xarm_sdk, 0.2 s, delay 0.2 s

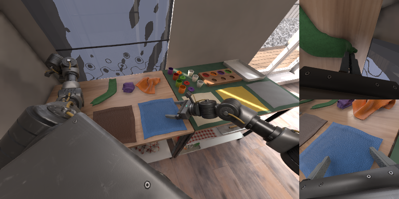R 510 147 764, 0 79 -62, 100 0 0, 110. L 299 858 770, 10 22 -97, 70 67 23, 4. Base. Head 34 49. Camera 115 45 1294, 54 37 -75, 56 -83 0
right.set_servo_cartesian([509.9, 147.4, 764.2, -179.9, -52.0, 89.8])
right.set_gripper_position(850)
left.set_servo_cartesian([298.6, 858.0, 770.3, 166.7, -4.9, 135.1])
left.set_gripper_position(29)
base.move(0.0, 0.0, 0.0)
head.move(34.3, 48.8)

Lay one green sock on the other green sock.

right.set_servo_cartesian([509.8, 147.3, 764.1, -179.9, -52.0, 89.8])
left.set_servo_cartesian([291.6, 841.2, 784.3, 161.7, -7.2, 132.9])
left.set_gripper_position(43)
head.move(34.2, 48.8)
